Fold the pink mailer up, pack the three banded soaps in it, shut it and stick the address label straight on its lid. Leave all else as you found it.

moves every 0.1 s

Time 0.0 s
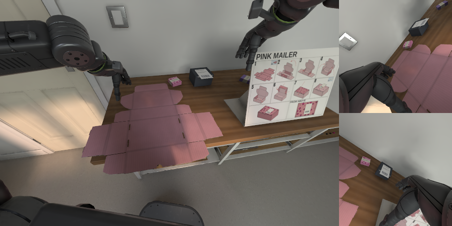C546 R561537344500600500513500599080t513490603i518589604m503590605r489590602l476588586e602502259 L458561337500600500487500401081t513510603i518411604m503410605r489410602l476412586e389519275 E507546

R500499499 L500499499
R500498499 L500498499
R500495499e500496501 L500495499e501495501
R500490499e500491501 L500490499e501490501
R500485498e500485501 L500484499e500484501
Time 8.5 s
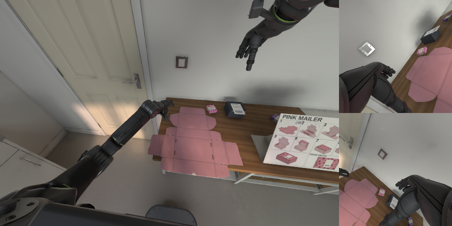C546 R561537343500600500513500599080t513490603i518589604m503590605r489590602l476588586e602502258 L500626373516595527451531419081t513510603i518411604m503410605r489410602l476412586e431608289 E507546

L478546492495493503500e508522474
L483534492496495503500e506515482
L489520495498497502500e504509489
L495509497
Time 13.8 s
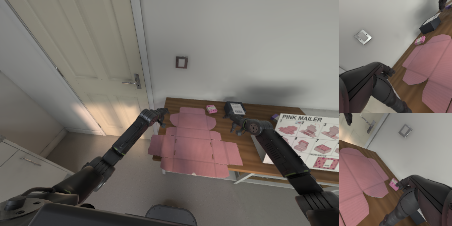C546 R592640358494597525478474594080t513490603i518589604m503590605r489590602l476588586e607601251 L493640370512597523456526414081t513510603i518411604m503410605r489410602l476412586e432615281 E507546

R499500499 L499500499m500501500r500501500
R499506499t500506501i500494501m500494500r500494500l500496502 L499507498t500494501i500506501m500506500r500506500l500504502
R498513499t500511501i500489501m500488500r500488500l500491504 L499514498t500489501i500511501m500512500r500512500l500509504
R498519499t500507501i500489501m500488500r500488500 L499519498t500492501i500511501m500512500r500512500
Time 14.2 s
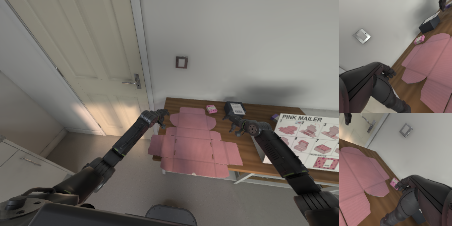C546 R592643358493597525478474594070t513498605i518580606m503581605r490581602l476581589e606602251 L493643370512597523456526414070t513502605i518420606m503419605r490419602l476419589e433616280 E507546

R499521498t500505500i500496500m500495500r500495500l500495502 L499521498t500495500i500504500m500505500r500505500l500505502
R499521498500501499500t500501500i500501500r500497500l500497502 L499521498t500499500r500503500l500503502
R499521498t500514501i500495501m500498500 L499521498t500487500i500505500m500502500
R498520498t500502500i500499500 L499520498500499500500t500498500i500501500m500502500r500501500
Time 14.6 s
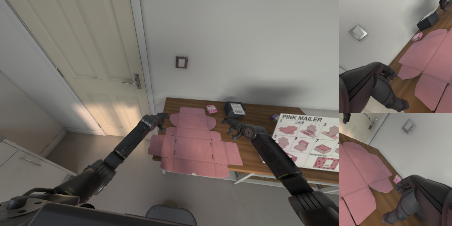C546 R592651358494597525478474594058t513506605i518576606m503577605r490576602l476578591e604604251 L493651370512597523456526414058t513494605i518425606m503423605r490424602l476422591e434617278 E507546

R498520498t500508500i500497500m500497500 L499521498t500491500i500504500m500504500
R498520499t501522497i500489499m500493499 L499521498t500503500i500499500m500501500
R498519499t500499500i500501500m500499500 L499520498
R499513499t500490499i500504499m500502500 L499513498m500499500
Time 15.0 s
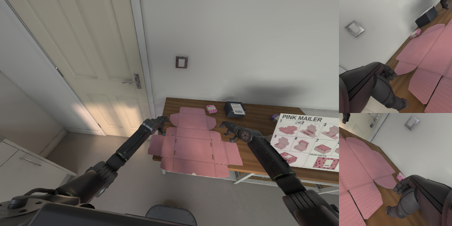C546 R591658358494597525479474594041t513518605i518570606m503572605r490576602l476577591e601606252 L493658369511597523457526414057t513495605i518425606m503425605r490424602l476423591e435618277 E507546

hold
L500501499
Rt500498500
hold
hold
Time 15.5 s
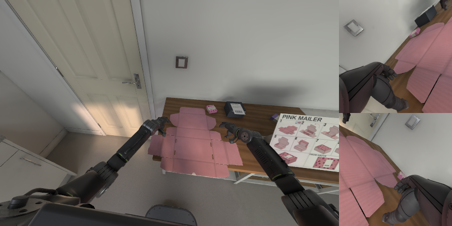C546 R591660358494597525479474594060t513503604i518576605m503575605r490576602l476577591e601606252 L493660369511597523457526414059t513496605i518424606m503425605r490424602l476423591e436618277 E507546

R499501499 L499501499
R499502499 L499503499
R499504499 L499504499
R499504499 L499504499
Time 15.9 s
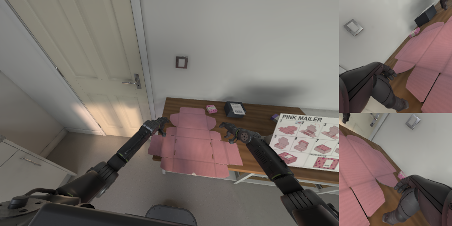C546 R591661358494597525479474594060t513503604i518576605m503575605r490576602l476577591e600607253 L493661369511597523457526414059t513496605i518424606m503425605r490424602l476423591e436618277 E507546

R499504499 L499504499
R499504499 L499505499
R500504499 L499505499
R500504499 L500504499
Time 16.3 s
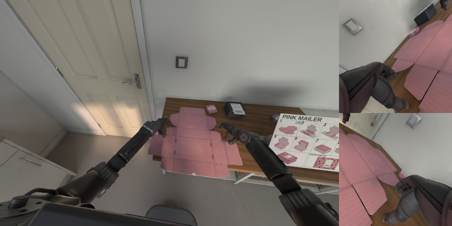C546 R591663358494597525479474594060t513503604i518576605m503575605r490576602l476577591e600607253 L493663369511597523457526414059t513496605i518424606m503425605r490424602l476423591e436619277 E507546

R499504499 L500504499
R499504499 L499504499
R499504499 L499505499
R499498499 L499499499t500501500
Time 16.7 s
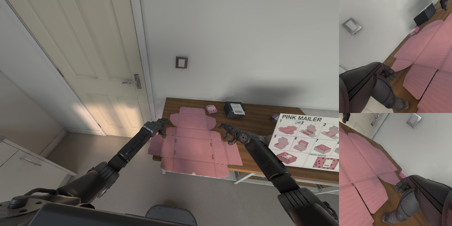C546 R591664358494597525479474594059t513504604i518576605m503575605r490576602l476577591e599607254 L493664370511597523457526414058t513496605i518424606m503425605r490424602l476423591e437619277 E507546

hold
Rt500499500
Lt500502499
hold
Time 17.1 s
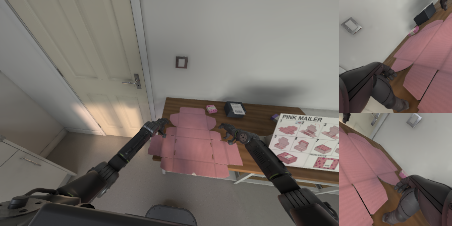C546 R591664358494597525478474594059t513503604i518576605m503575605r490576602l476577591e599607253 L493664369511597523457525414060t513497604i518424606m503425605r490424602l476423591e437619277 E507546

hold
R500498491 L497499493t499500500
R500498485 L495499487501501499500t500499501
R499498480 L495499482
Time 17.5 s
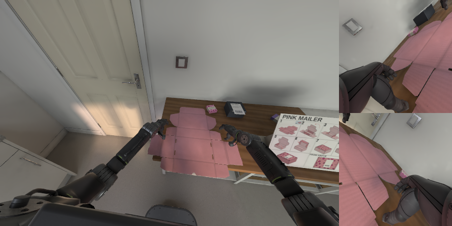C547 R591663354495597525479474594060t513503604i518576605m503575605r490576602l476577591e600607251 L492663366512597523456526414060t512497605i518424606m503425605r490424602l476423591e435619275 E507546

R497499478 L496499479t500499500
R496499473 L496499474
R496499468 L496499470
R496500469 L496500471t500501500
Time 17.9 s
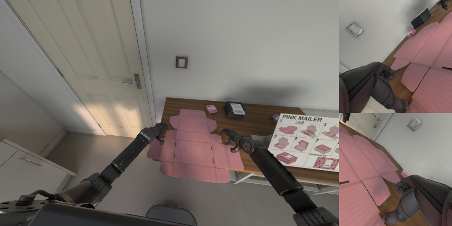C546 R591663345495597525479474594059t513504604i518576605m503575605r490576602l476577591e604608242 L491663358512596524456527414059t512496604i518424606m503425605r490424602l476423591e432622268 E507546

R496499475 L497500476
R497500485t500499500 L498500485
R497500494 L499499494
R491500502 L498496502
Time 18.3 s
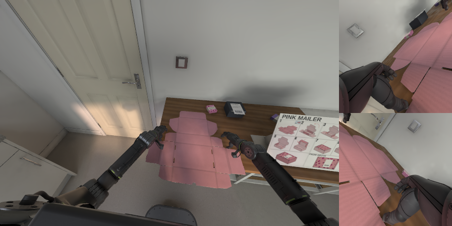C546 R590663341495597525479474594059t512504604i518576605m503575605r490576602l476577591e605608237 L490663353512596524456527414059t512496605i518424606m503425605r490424602l476423591e430623263 E507546

R484499506 L497493507
R481499506 L493493507
R482499503 L488496504
R477499502 L480498503
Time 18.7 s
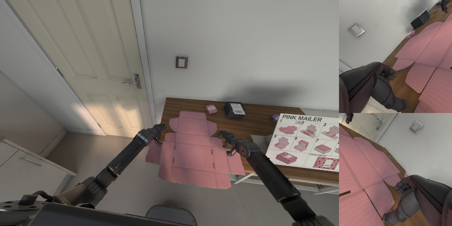C546 R584663342494597525479474594060t512503604i518576605m503575605r490576602l476577591e602610238 L488662355512596523456526414060t512497605i518424606m503425605r490424602l476423591e428622264 E507546

R471498502 L472499502
R464499504 L465499504
R461499505t502500500 L461499504
R461500504 L461500504
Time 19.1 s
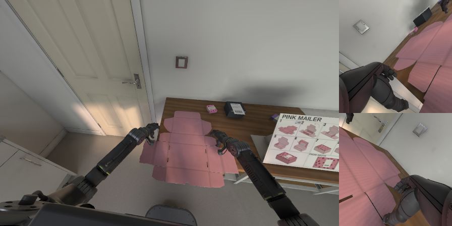C546 R571663344495597525478475594061t511502604i518576605m503575605r490576602l476577591e595615239 L475661357512596524456527414060t512497605i518424606m503425605r490424602l476423591e420619265 E507546

R464500503t503501500 L464500504
R472500502 L472499503
R480500502t504501500 L481499502
Rt504501501 L490499500
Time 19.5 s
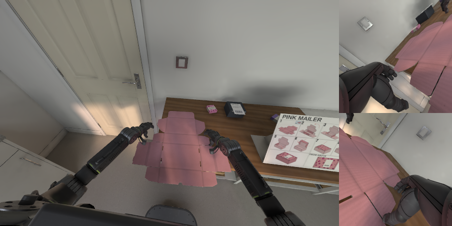C546 R563663345495597525478475594060t512503604i518576605m503575605r490576602l476577591e588619240 L467661358512596524456527414060t512497605i518424606m503425605r490424602l476423591e413615265 E507546

R496500500
R499500499
hold
hold
hold
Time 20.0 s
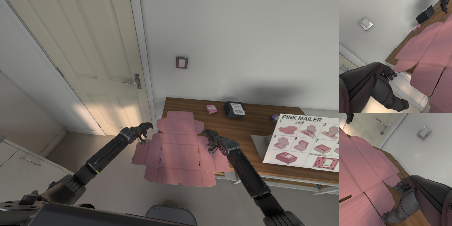C546 R562663345495597525478475594060t513503605i518576605m503575605r490576602l476577591e587620241 L466661358512596524456527414060t512497605i518424606m503425605r490424602l476423591e412615265 E507546

R502485491502499501500 L502486501499503500500t500503500i500497500m500496500r500497500l500497499
R504472480503498501500 L505475501498507501500t500509500i500491500m500491500r500491500l500493497
R505471463505496502500t500500499 L512477499497512502500t500513499i500488499m500487500r500489500l500490495
R504481448506495502500t498499499 L518490496496516502500i500491499m500490500
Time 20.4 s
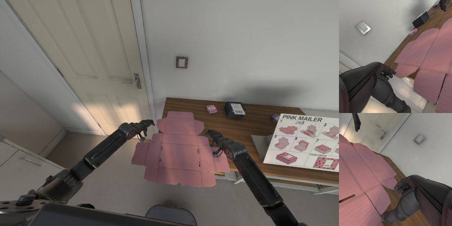C546 R563655337493596529476470592059t515504605i518576605m503575605r490576602l476577591e592618234 L469655358513597520447524418081t512508604i518413605m503414606r490414602l476415587e409612268 E507546

R503490438507494503500 L522499494496519502500r500495500
R503494435507493503500 L523502494496519502500r500497500
R503495435507493503500 L523503494496519502500
R502495436507493503500 L524504494496520502500
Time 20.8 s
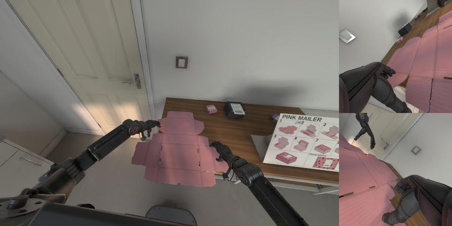C546 R564653315487592536470462587060t513503604i518576605m503575605r490576602l476577591e601611212 L477656356514598512429518432081t512510603i518413605m503411605r489410602l477414587e409608276 E507546

R502495436507493503500 L524504494495520502500
R500496436507493502500 L524504494495519502500
R494504439507494502500 L524504494495519502500
R487515443507496503500 L524504494496519502500
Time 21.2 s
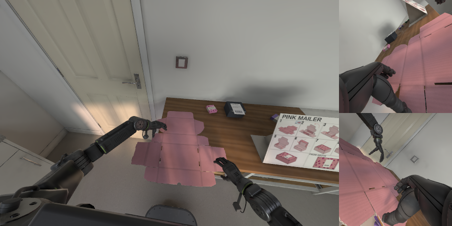C546 R563653293482588543465453581060t513503604i518576605m503575605r490576602l476577591e606598194 L485658354513599503414512450081t512510603i518413605m503411605r489410602l477414587e415606284 E507546

R479526448507497503500 L524504494496520503500
R473533453507498503500 L524503494496520503500
R470537457507498503500 L524503494496519503500
R469538458506498503500 L524503494496519502500
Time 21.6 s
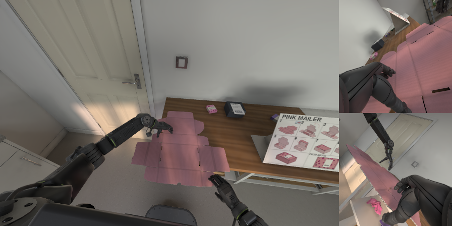C546 R553664277477583550465445576060t513503604i518576605m503575605r490576602l476577591e599597184 L494660352509599495404507472081t512510603i518413605m503411605r489410602l477414587e424605291 E507546

R469538458506498503500 L525504494495519502500
R469538458506499503500 L525504494495519502500
R469538458506499503500 L525504494496519503500
R471536461505499503500 L523503494496518503500
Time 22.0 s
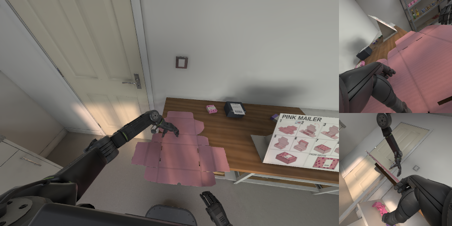C546 R542678263474578557467438571060t513503604i518576605m503575605r490576602l476577591e589602181 L503662350504599488400504495081t512510603i518413605m503411605r489410602l477414587e436603297 E507546

R479524473504498502500 L515501495497513502500
R489512486 L507500497
hold
R499500499499500500500
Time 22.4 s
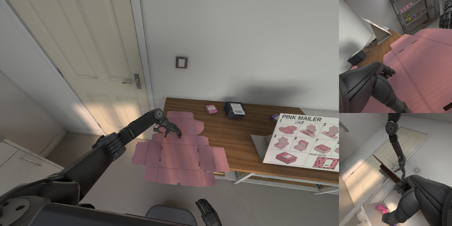C546 R538682258472576559466435568060t513503604i518576605m503575605r490576602l476577591e585605181 L506662349502599485400502504081t512510603i518413605m503411605r489410602l477414587e443601300 E507546

hold
L500499499
hold
Rt513504501i501507499m500504501r500501500
Rt536527496i502521495m500514501r499508499l500503499
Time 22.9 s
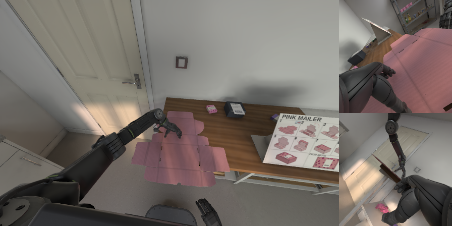C546 R538682258472577558467436569061t516503604i518578605m503577605r490576602l476577591e585605181 L506662349502599485400502504081t512510603i518413605m503411605r489410602l477414587e443601300 E507546

Rt545548483i503534485m500533495r498521496l496510495
Rt531563467i503531482m500540487r497537486l493520488
Rt496562461m500531485r497532485l491521483
Rt485541473i502508493r498518489l494515487
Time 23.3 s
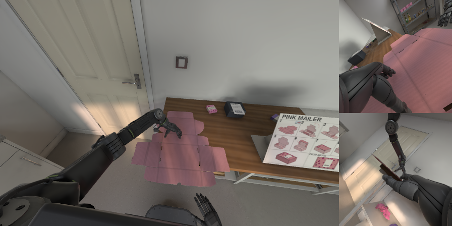C546 R538682258472577558467436569035t562568575i521614588m503619595r487612591l470595581e585605181 L506662349502599485400502504081t512510603i518413605m503411605r489410602l477414587e443601300 E507546

Rt487518487i501506494m500509492r499508493
Rt494505497m500506494r499504495
R499502501l499503497
R494513513r500502497 L499503499
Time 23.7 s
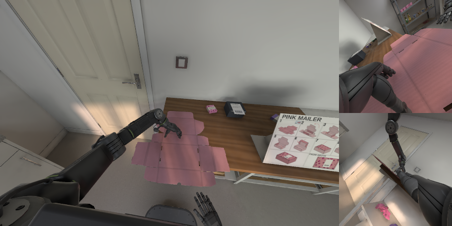C546 R538682258472577558467436569024t548587562i522620582m503628587r485620583l467600575e585605181 L506662349502599485400502504081t512510603i518413605m503411605r489410602l477414587e443601300 E507546

R488524527 L499506500
R481521540l499502498 L499508500
R477510548l500502498 L499509501
R475500551l500502498 L499509500
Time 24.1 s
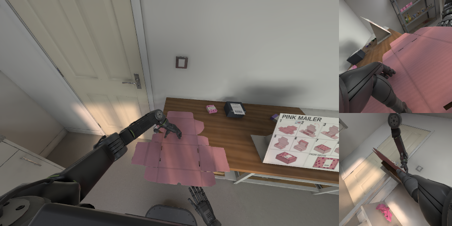C546 R534689268472576558467435569024t547587562i522620582m503628586r485622582l467603573e579614190 L506664350502599485400502504081t512510603i518413605m503411605r489410602l477414587e445601300 E507546

R476493549l500502498 L499508499
R484476534498500499500
R493457518495500498500
R500444510494500497500m501501499 L500505498
